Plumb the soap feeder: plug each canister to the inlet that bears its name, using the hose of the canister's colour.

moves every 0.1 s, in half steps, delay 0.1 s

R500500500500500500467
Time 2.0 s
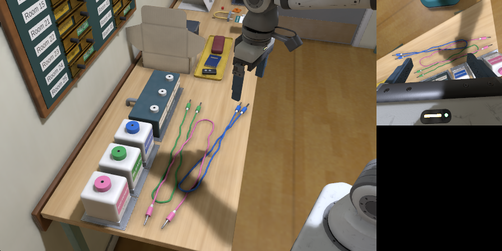C543 R537619415500600501441501419110e604540354

R496502507500502500500
R491504518502506501460
R482512539503514503460
R470518560505522503460
R460528581505528503460
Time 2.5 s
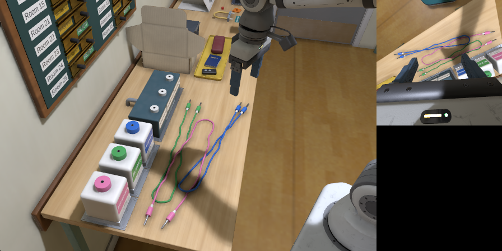C543 R535621420499600502436501423083e601540356

R452536597507532504460
R451546601509536504460
R451550601509536504465
R452554599509536506500
R453558599511534507500
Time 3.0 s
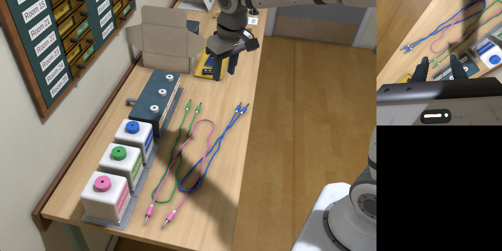C543 R523631443497600509417503445038e586544372

R457564594511534505500
R456570590509536504500
R456576588509536506500
R459580586511536507500
R463584579511538505500
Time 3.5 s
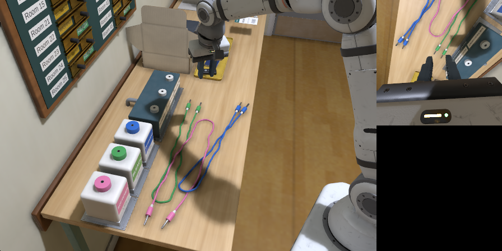C543 R513648467497599517404502472026e572553390

R462588573511538505500
R466596566511538507500
R468600558511540507500
R475600547509538504500
R478596538509534504500
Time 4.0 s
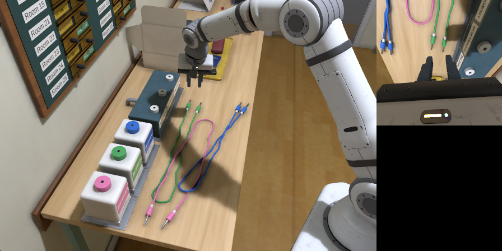C543 R505671484500597525400498506026e559569405

R483584527507526504500
R488568515505520503500
R494548507503510503500
R497528503
R499512502
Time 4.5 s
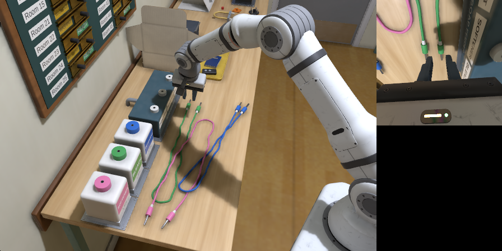C543 R501688489502596529403495523026e551581413

hold
hold
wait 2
R500500500
R500508500
R499520502
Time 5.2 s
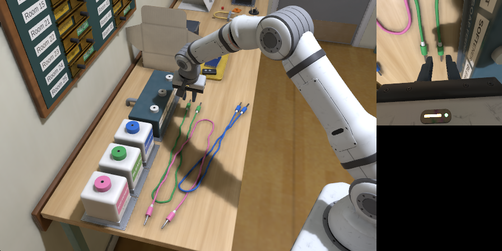C543 R501689489502596529403495523026e551582414

R497536505500498500500
R496548509500496500500
R497548512
R499542510500498500500
R500528508
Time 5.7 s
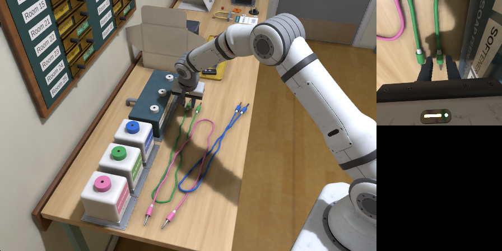C543 R500699491501596529402495521026e548588417

R499516504
R499506502
hold
hold
R500502500500500500474
hold
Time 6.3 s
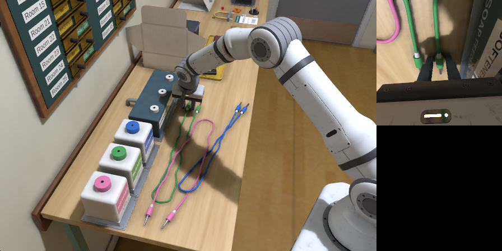C543 R500702492501596529402495520026e548591418

hold
hold
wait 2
R500496500
R502484501
R502462499495502503500
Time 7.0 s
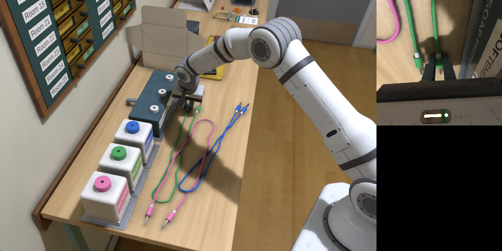C543 R500702492501596529402495520014e548591418

R504438499490504508500
R505418497484508512500
R503406495477512517500
R497402487470516519500
R491404479467516522500
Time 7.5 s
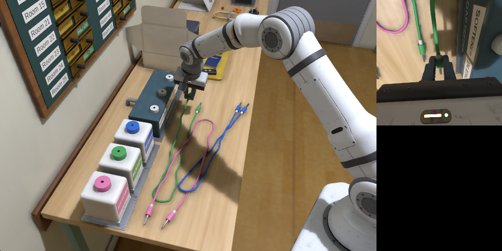C543 R501687491495598520404490526014e553583416

R484414467467516522500
R477424455467516522500
R468438440467516522500
R460452430467516522500
R454462422467516522500
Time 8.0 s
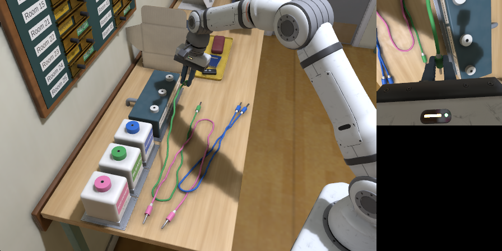C543 R497667482477597495412481543014e560576415

R453472418467516522500
R451476417467516524500
R454478416467516524500
R452476415469516523500
R452478415469516523500
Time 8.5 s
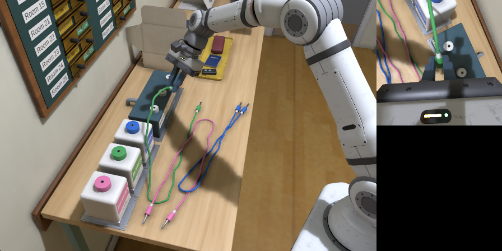C543 R485659462456586475423479561014e561570410

R452478415467516522500
R453480418467516522500
R451480417467516522500
R452482415469516523500
R452484415467516522500
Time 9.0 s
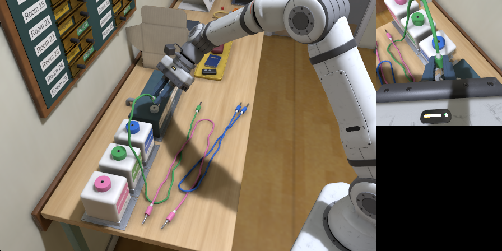C543 R472654441436567462437483576014e560566404

R452486415467516522500
R452486415469516523500
R452488415469516523500
R453494420474514520500
R455506428479510515500
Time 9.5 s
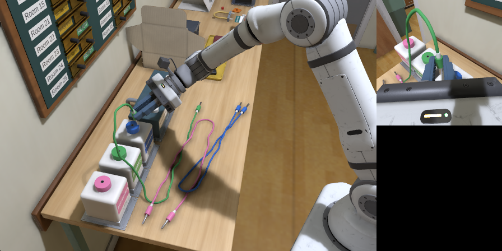C543 R460651420420542457450494587014e557565398

R462514440485506511500
R470522455490504506500
R478524472
R488518484
R493510494
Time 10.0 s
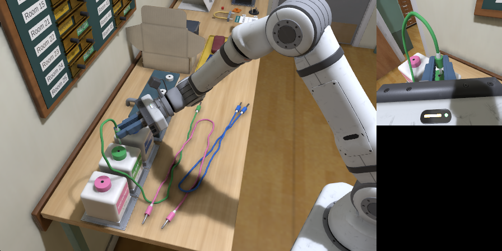C543 R451655407414530458456500590014e549568394

hold
hold
hold
R499506496498500501500
R498514493496500501500
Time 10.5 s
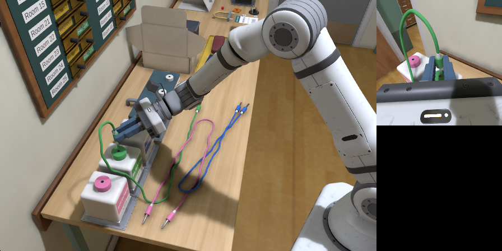C543 R450656406414530458456500590014e548569394

R497520495
R499520498498500499500
R501522498
R501526498
R498536499501500498500
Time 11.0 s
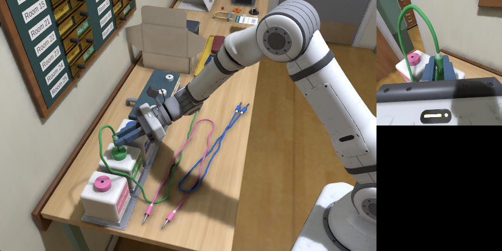C543 R449661405414529457456502590014e546571395

R498538499501500496500
R498550499502500492500
R498554499505500489500
R499564498505500487500
R498562499504500486500
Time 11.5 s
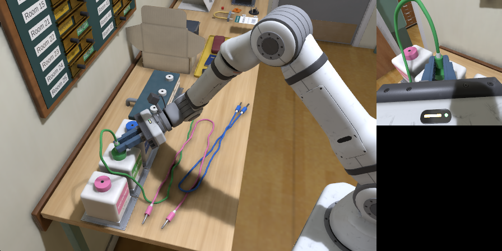C543 R449667405414529457456501590015e543575397

R498550499
R496542499
R498526499501502490500
R498510499498502493500
R498498499497502495500
